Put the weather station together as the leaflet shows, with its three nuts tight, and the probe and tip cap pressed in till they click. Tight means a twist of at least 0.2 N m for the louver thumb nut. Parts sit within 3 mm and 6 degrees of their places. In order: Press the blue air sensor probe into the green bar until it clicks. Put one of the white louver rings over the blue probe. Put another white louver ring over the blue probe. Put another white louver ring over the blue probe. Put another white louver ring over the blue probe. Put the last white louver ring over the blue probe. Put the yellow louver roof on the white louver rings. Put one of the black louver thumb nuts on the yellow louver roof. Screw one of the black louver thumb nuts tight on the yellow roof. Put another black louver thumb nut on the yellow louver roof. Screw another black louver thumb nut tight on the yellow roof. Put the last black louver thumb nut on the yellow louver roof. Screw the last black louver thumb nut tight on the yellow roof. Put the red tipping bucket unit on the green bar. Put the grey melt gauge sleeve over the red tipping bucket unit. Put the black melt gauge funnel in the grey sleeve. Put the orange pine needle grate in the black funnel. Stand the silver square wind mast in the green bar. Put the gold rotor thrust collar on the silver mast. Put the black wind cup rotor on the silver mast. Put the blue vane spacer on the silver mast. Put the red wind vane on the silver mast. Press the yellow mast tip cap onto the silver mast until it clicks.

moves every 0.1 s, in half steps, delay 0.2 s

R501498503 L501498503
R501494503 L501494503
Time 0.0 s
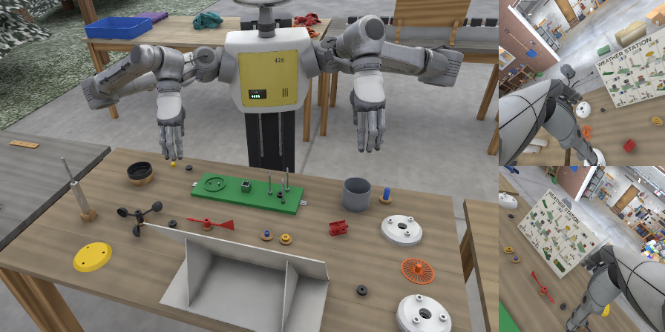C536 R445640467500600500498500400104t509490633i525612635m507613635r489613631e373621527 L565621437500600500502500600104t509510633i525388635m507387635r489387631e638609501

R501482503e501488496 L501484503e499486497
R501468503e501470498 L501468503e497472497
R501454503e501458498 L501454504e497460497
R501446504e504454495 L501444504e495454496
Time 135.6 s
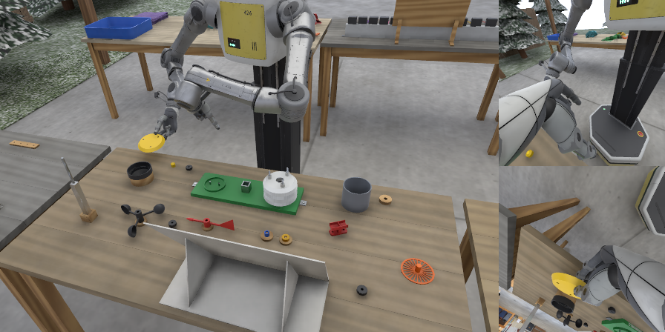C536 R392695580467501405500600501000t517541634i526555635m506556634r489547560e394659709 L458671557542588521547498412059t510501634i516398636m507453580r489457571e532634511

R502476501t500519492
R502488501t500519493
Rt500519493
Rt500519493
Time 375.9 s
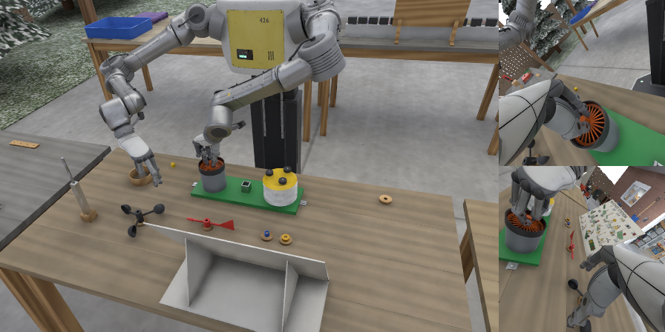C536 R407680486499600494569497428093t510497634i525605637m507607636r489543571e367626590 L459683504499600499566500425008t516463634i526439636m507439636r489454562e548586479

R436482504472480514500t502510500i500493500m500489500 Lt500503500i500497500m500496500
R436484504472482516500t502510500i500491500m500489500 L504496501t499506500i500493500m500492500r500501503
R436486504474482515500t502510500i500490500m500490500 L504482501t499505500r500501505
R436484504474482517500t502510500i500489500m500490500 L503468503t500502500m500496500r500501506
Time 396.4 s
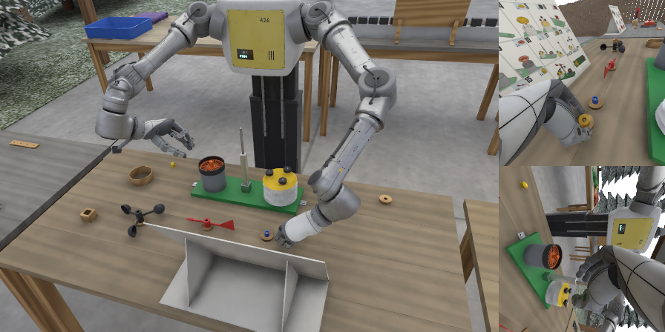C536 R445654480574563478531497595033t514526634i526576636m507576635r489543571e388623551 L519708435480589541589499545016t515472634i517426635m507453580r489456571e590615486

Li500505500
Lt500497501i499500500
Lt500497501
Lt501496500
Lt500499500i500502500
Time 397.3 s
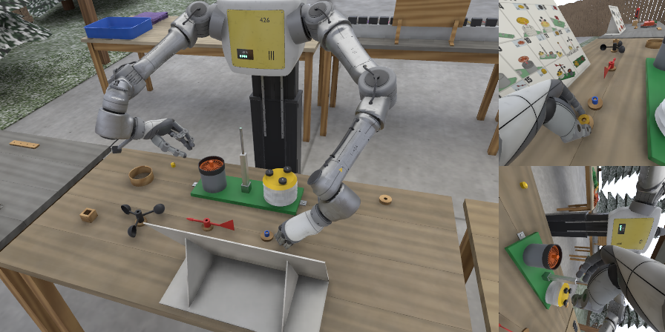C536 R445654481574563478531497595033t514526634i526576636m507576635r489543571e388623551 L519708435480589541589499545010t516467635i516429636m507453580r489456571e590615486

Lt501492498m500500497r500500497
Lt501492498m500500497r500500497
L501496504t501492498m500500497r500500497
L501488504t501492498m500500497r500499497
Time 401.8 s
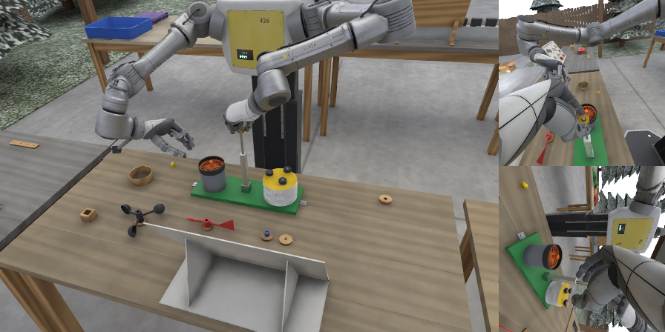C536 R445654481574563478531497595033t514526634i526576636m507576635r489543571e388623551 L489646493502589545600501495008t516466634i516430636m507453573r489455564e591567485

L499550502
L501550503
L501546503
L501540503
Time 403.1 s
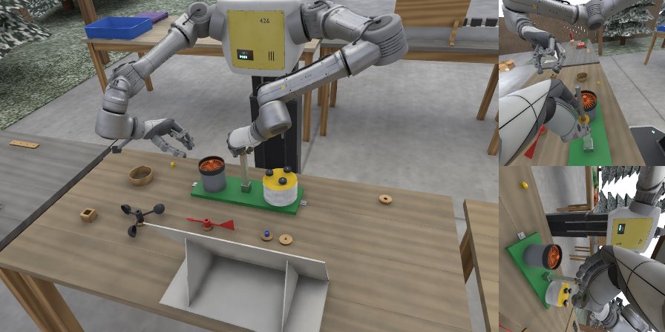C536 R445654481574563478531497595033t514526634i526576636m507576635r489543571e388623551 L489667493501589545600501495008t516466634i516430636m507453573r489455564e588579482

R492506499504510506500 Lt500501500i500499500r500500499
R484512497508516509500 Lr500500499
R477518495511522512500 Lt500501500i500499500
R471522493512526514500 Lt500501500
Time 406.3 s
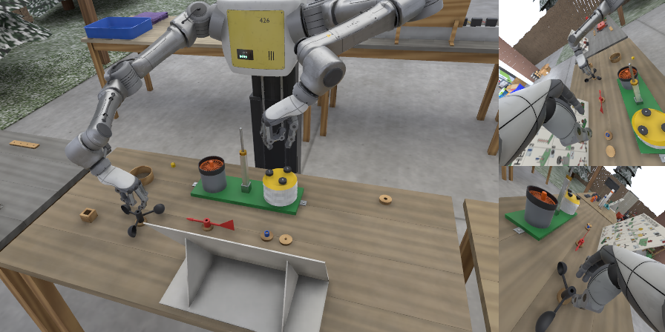C536 R399692464500600500594500467033t514526634i526576636m507576635r489543571e385621553 L516633449500600500600500506018t515473634i517425635m507454580r489456571e611557496

R501496503
hold
hold
hold
R503498503
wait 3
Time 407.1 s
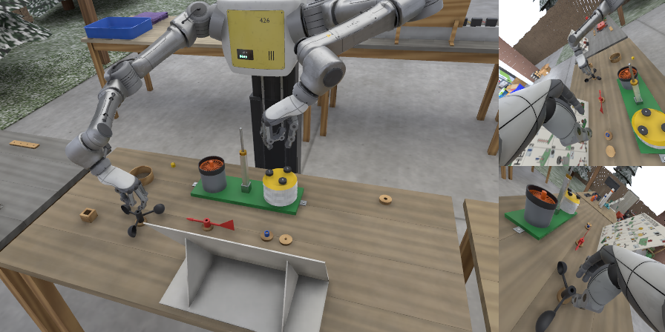C536 R399692464499600500594501467033t514526634i526576636m507576635r489543571e385621553 L516633449500600500600500506018t515473634i517425635m507454580r489456571e611557496

R501512504
R499528504499500497500
R499538504
R501536503
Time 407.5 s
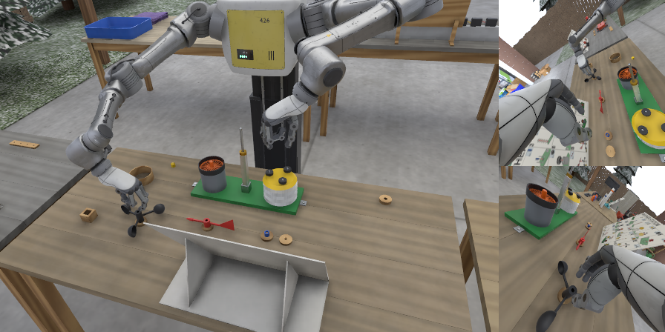C536 R399694464500600500594500467033t514526634i526576636m507576635r489543571e386621553 L516633449500600500600500506018t515473634i517425635m507454580r489456571e611557496

R501528503
R501516503
R501506504
R501500504
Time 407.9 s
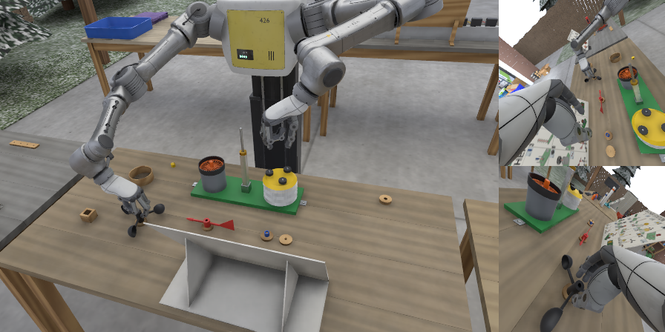C536 R399701464501600500594499467033t514526634i526576636m507576635r489543571e389625551 L516633449500600500600500506018t515473634i517425635m507454580r489456571e611557496

hold
Rt500502500i500497500m500498500
Rt501505500i500493500m500495500
Rm500495500
Rt501505500i500493500m500495500
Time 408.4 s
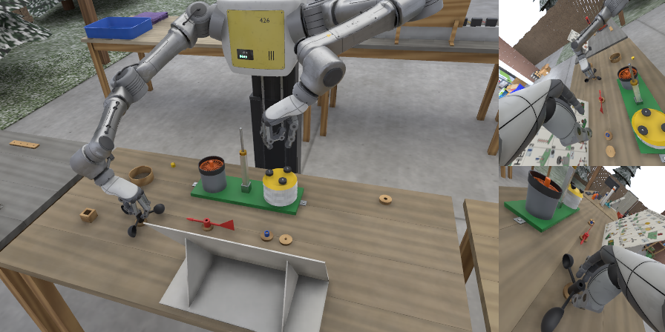C536 R399702464501600500594499467033t515526634i526575636m507575635r489543571e390626551 L516633449500600500600500506018t515473634i517425635m507454580r489456571e611557496

Rt501504500i500493500m500495500
Rt501504500i500493500m500495500
Rt501504500i500493499m500495500
Rt500499500i499498499m500495500
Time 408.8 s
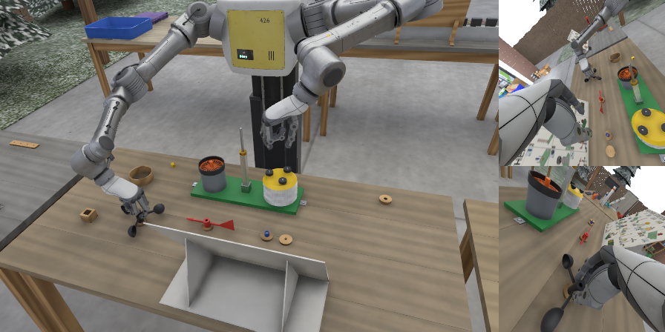C536 R399702464501600500594499467019t516532634i526566636m507568635r489543571e390626551 L516633449500600500600500506018t515473634i517425635m507454580r489456571e611557496

Rm500494500
Rt501505499i499496499m500499499
Rt501511498i499493499m499499499r500500498
Rt501510498i499494499r500500497 L499498504
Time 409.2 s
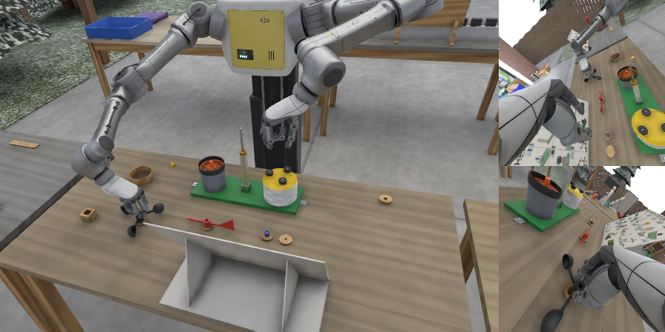C536 R399701464501600500594499467016t515531635i526564636m507563636r489543571e390626551 L516633449500600500600500506018t515473634i517425635m507454580r489456571e611557496

Rt501508498m500498499r500500497
Rt500507498i499494498m500497498r500500497
Rt500507498r500500497
hold
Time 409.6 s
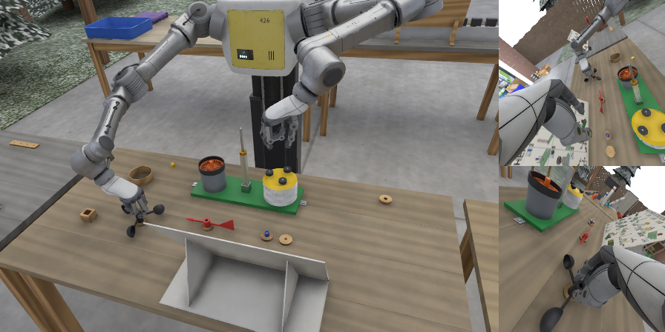C536 R399702464501600500594499467013t516534634i526563637m506564636r489543568e390626551 L516633449500600500600500506018t515473634i517425635m507454580r489456571e611557496

Rt500508498r500501497
R501496504t500508498
R501488504t500508498r500501498
R501476504t500508498r500501499
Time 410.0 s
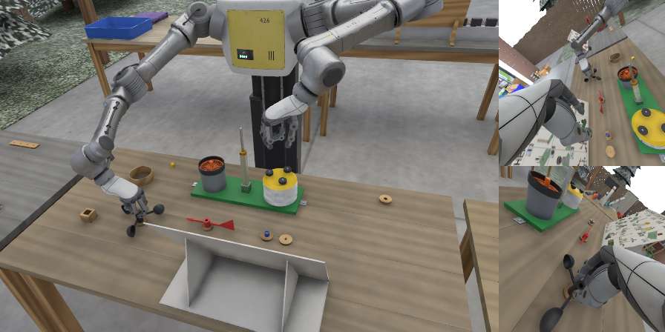C536 R399702464501600500594499467013t516534634i526563636m506564635r489544565e390626551 L516633449500600500600500506018t515473634i517425635m507454580r489456571e610557496

R501470503t500508498r500501499
R501468503t500508498
R503466503t500508498r500501499
R504462508t500508498
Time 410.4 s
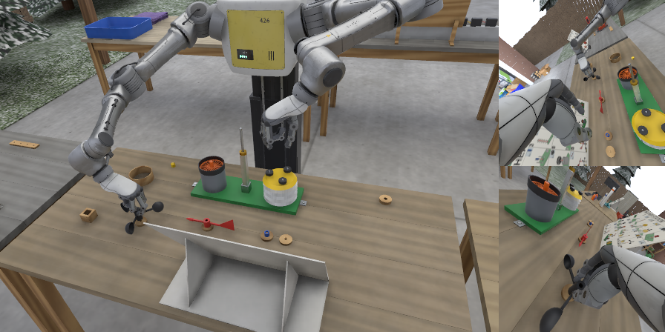C536 R399698464500600500594499467013t516534634i526563636m506564635r489545563e388624552 L516633449500600500600500506018t515473634i517425635m507454580r489456571e611557496

R515452518500498500500t500508498e477478513
R529440533500496500500t500508498e464474528
R547432551500494500500t500509498i498494498e455472542
R557430563500494500500t500510498m500497499
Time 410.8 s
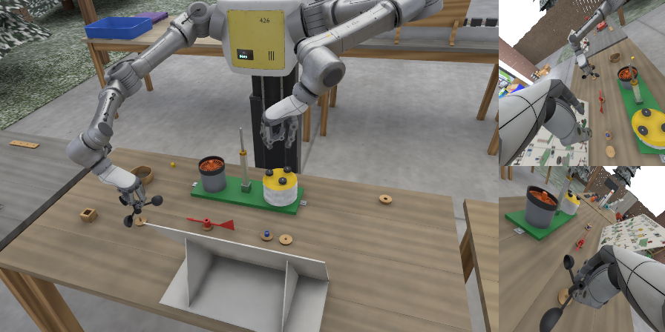C536 R400690465500600500595500467013t516534634i526563636m506564635r489546562e383621556 L516633449500600500600500506018t515473634i517425635m507454580r489456571e611557496

R566432570501492498500t500510497r500500499
R568434570503492499500t500510497
R570436571503492499500t499509498i499493498
R575436568501492498500t499509498
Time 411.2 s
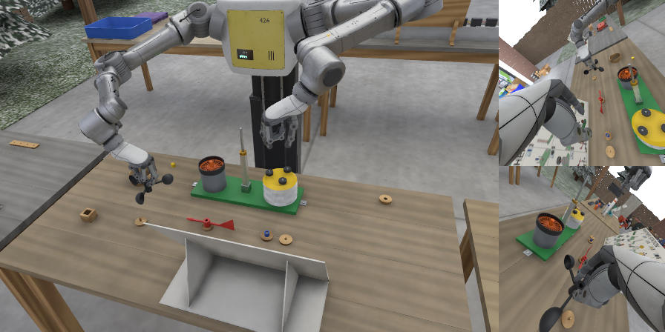C536 R411676477499600499596501472013t516534635i526563636m506564635r489546562e373615567 L516633450500600500600500506018t515473634i517425635m507454580r489456571e611557496

R579436561501492496500t499509498r500501499
R581434554503494497500t499510497
R586434545503494499500t499510497e500470487
R591434536501492498500t499510497
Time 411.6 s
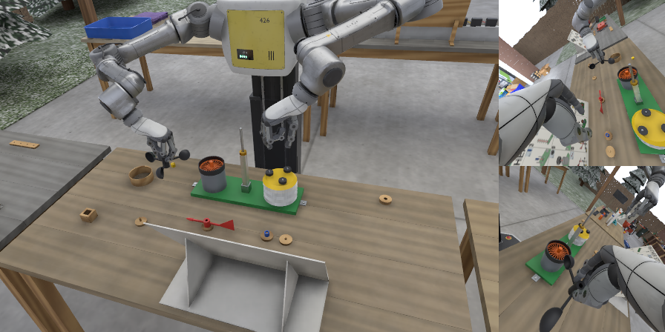C536 R426663491499600499597501477013t516534635i526562636m507564635r489546561e368610574 L516633450500600500600500506018t515473634i517425635m507454580r489456571e610557496

R595434525501492498500t499509498
R598434515503492499500t499509498
R597434504503492499500t499509497
R598436496501492498500t499510497
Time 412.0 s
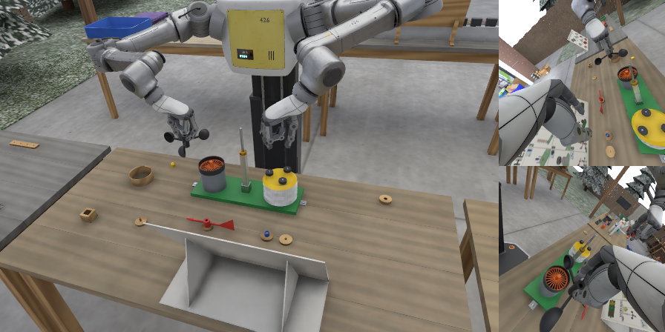C536 R445650498499600500598501482013t516534634i526563636m507564635r489547560e368604570 L516633450500600500600500506018t515473634i517425635m507454580r489456571e610557496

R600438490500494500500t499509497
R600442488500494500500t498509498
R597448485501494498500t498509497
R593458486499494497500t498509497e559476435
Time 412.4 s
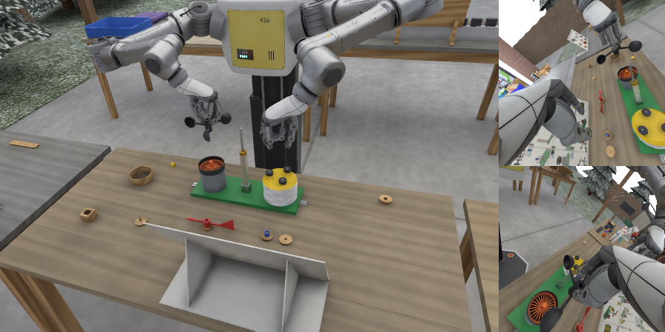C536 R466636498499600501599501487013t516534634i526563636m507564635r489547560e377599556 L516633449500600500600500506018t515473634i517425635m507454580r489456571e610557496

R577480489498494499500t498510497
R557500493t498509498
R530514497499498497500t498509498
R508520502t498509497
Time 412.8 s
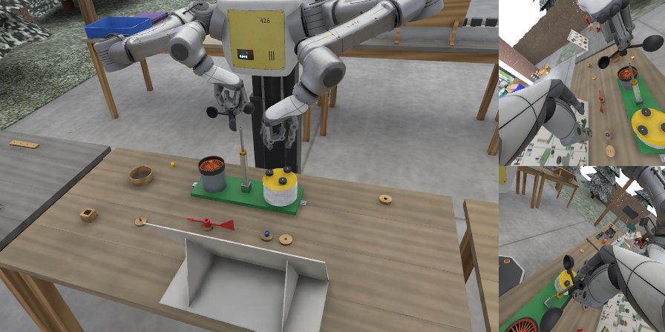C536 R485628494499600501600501492013t516534634i526562636m507564635r489547560e389594542 L516633449500600500600500506018t515473634i517425635m507454580r489456571e610557496

Rt498510497
R496502505t498509497
Rt498509498
Rt498509498
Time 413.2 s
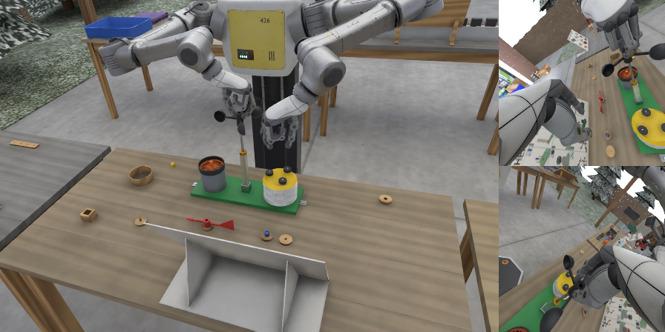C536 R489632494500600501600500493013t516534634i526562636m507564635r489547560e392596540 L516633449500600500600500506018t515473634i517425635m507454580r489456571e610557496

Rt498509498
Rt498509497
R497500503t498509497m500498499
R495500503t497509497
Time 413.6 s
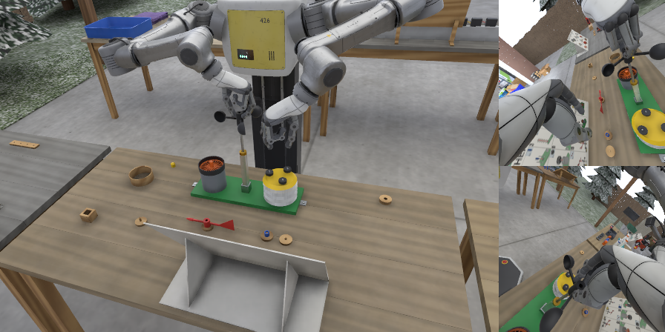C536 R489632494500600501600500493013t516534634i526562636m507564635r489547560e392596540 L516633449500600500600500506018t515473634i517425635m507454580r489456571e610557496

Rt497509498
Rt497509498
Rt497509498
Rt497509497
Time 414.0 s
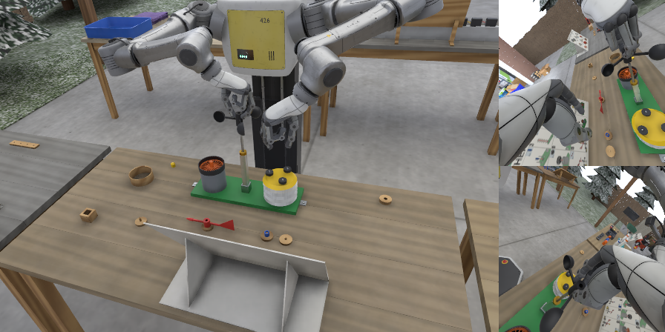C536 R488632494500600501600500492013t516534634i526562636m507564635r489547560e392597540 L516633449500600500600500506018t515473634i517425635m507454580r489456571e610557496

R499500502502498501500t497509497
R501504503506498500500t497509497
R501508503507498498500t497509498
R499512502t497509498
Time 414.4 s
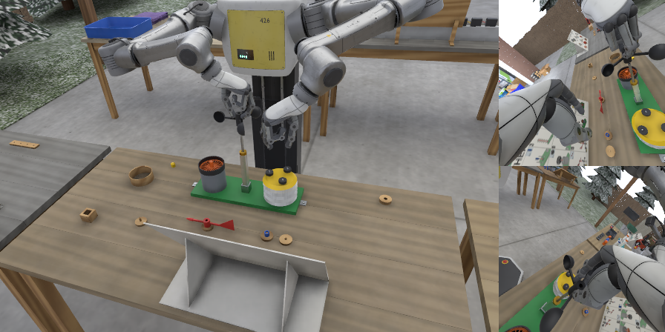C536 R489632494500600501600500493013t516534634i526562636m507564635r489547560e392597540 L516633449500600500600500506018t515473634i517425635m507454580r489456571e610557496

R499512502503500499500t497509498
R499510504t497509497
R499512504t497509497 L499498504
R499516504t497509497i498493497
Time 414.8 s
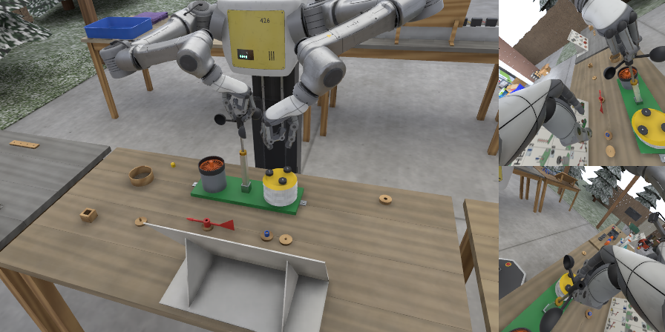C536 R489635493501600505600500494013t516534634i526562636m507564635r489547560e393598539 L516633449500600500600500506018t515473634i517425635m507454580r489456571e610557496

R499526504t497509498
R499538504t497509498
R499544502t497509498
R499546502t497510498
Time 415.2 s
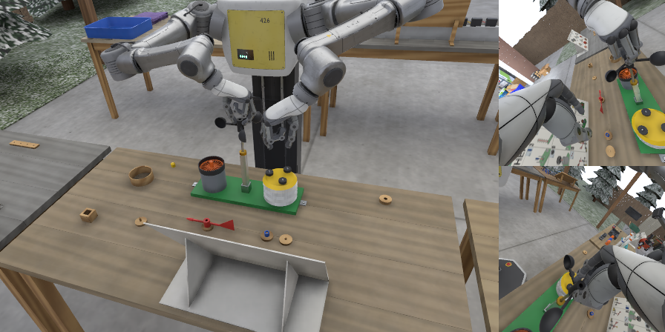C536 R489639494501600506600500494013t516533634i526562636m507564635r489547560e393601540 L516633449500600500600500506018t515473634i517425635m507454580r489456571e610557496

R499546504t497510498
R499548504t497510497
R497540503t497509497
R499534504t497509497
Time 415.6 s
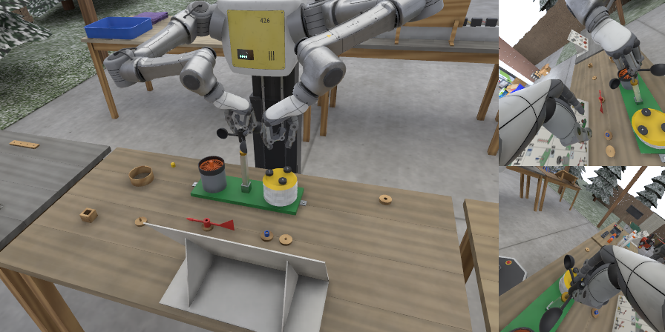C536 R489649494501600506600500494013t516534635i526562636m507564635r489547560e393607541 L516633449500600500600500506018t515473634i517425635m507454580r489456571e610557496

R499524504t497509498
R499516504t497509498
Rt497510498
R499500502t497510497
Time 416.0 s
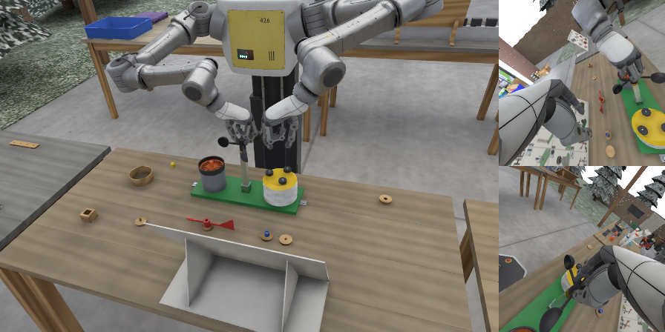C536 R489656494501600506600500494013t516533634i526562636m507564635r489547560e393612542 L516633449500600500600500506018t515473634i517425635m507454580r489456571e610557496

R499500502t497509497
Rt497509497
Rt497509498
Rt497509498 Lt500501500i500498501m500499501
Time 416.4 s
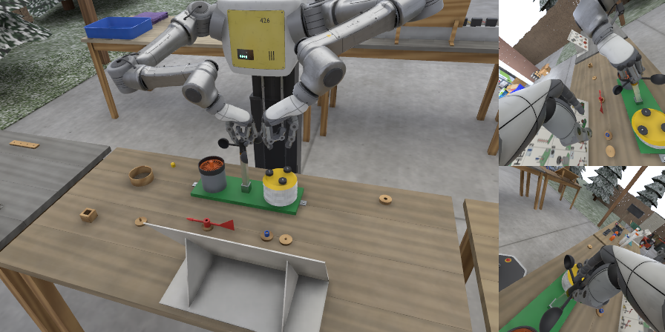C536 R489657494501600505600500494013t516534634i526562636m507564635r489547560e393612542 L516633449500600500600500506018t515473634i517425635m507454580r489456571e610557496

Rt497510498 Lt498509501i501490502m499499511
Rt497510497i499494498m500498500 Lt496521502i501478502m498485537
Rt497509497 Lt496527500i505471499m498457550
Rt497509497 Lt496527497i508476498m500444540
Rt497509497 Li507485498m502453517
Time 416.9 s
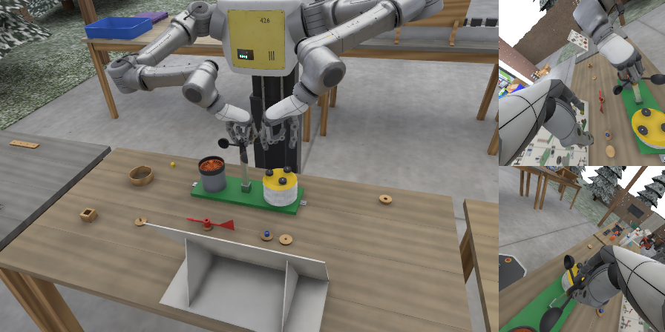C536 R489657494501600505600500494013t516534634i526562636m507564635r489547560e393612542 L516633449500600500600500506045t512489636i518407638m505447608r489456571e610557496

Rt497509498 Lm502474502
Rt497509498 Lm501488499
Rt497509498
Rt498505499i499497499m500499500 L497506501t501495501i500502500m500505500
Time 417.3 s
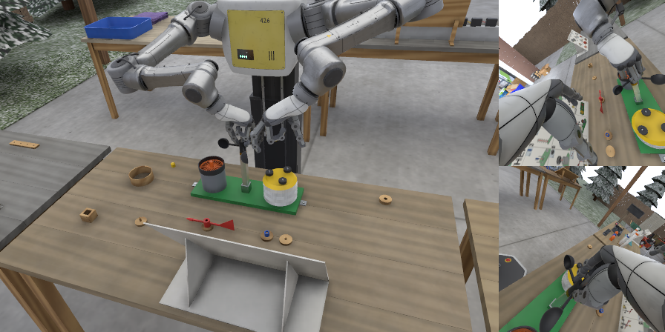C536 R489657493501600505600500494013t516534634i526562636m507564635r489547560e393612542 L516633449500600500600500506104t509510633i525388635m507390636r489456571e610557496

Rt500500499i500499500m500499500 L494520500500502500500t501491501i500506500m500510500
Ri500501500m500501500 L490542497501504498500t502489501i500508500m500512500
Rt500499500 L487564494499504497500t502490500i500507499m500511500
Ri500501500m500502500 L484582491498504499500t502491499i500507499m500511500e469540471
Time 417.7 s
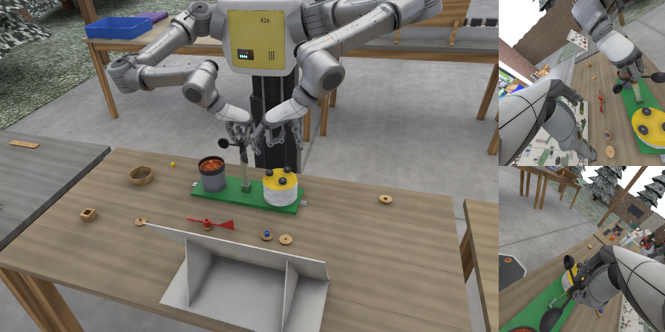C536 R489657494501600505600500494015t516533634i527563636m507564636r489547560e393612542 L515637449500600500600500505092t510503634i525395636m507395635r489456571e610559496

Rt500499500i500501500m500502500 L480594491497506501500t502491500i501508500m500511500e462550467
Rt499496500i500506500m500506500r500500501 L480600489499506502500t502491500i501510500m500511500e459560466
Rt499493500i499511499m500508500r500498505 L480604489500506500500t502490500i500510500m500510500
R499488504t499495500i499509499r500499505 L480604489498506499500t502490500i500511500m500510500
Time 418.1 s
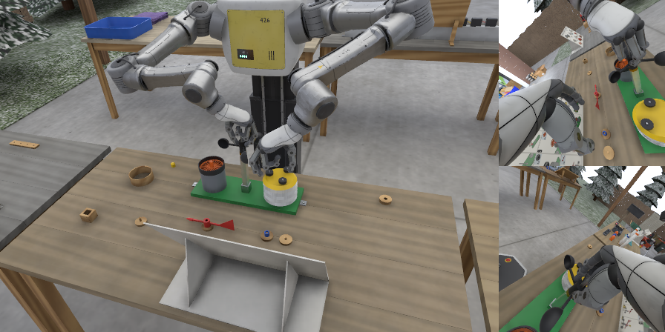C536 R489657493501600505600500494018t515531634i527565636m507566636r489547560e393612542 L512655446500600500600500501067t512491634i526405636m507410635r489456571e604566490

R499472504t500499500i499504500r500499506 L478602489497506501500t502490500i500511500m500511500
R499454504r500499505 L480598489497506501500t501491500i500511500m500505500e455578477
R499440502r500498505 L482596490498506499500t501492500m500505500e455574483
R499436502t500501500 L483582493498506499500t500498500i500505500m500503500e461570490
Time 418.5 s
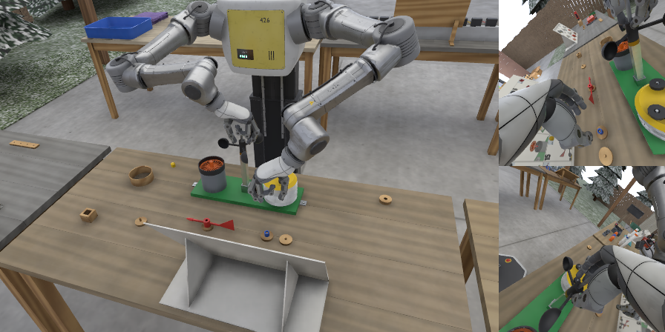C536 R489654494501600505600500494031t515526634i526574635m507574636r489545567e393611542 L508677443500600501600500497041t514478634i526419636m507423635r489456571e596581484

R499440504r500499502 L485568493497504501500t500497500i500504500m500503500e468564494
R499446504 L491550495497502501500t500499500i500502500
R499454504 L492534498498502499500t500493499i499504499m500503499r500500497
R495446503e497464497 L496516501t500499500i500501500m500501500r500501500
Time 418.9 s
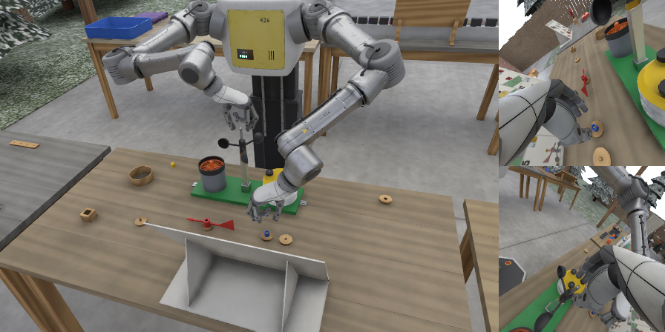C536 R489642494501600505600500494030t515527634i525574636m507574636r489543571e393604540 L505694441500600501600500493030t515473634i526426636m507427635r489456571e589595482

R486430504 Lt500498500i500502500m500501500
R478408503 Lt500502500i500499500m500499500r500500502
R470398503 L499498504t500501500i500499500m500499500
R463392503
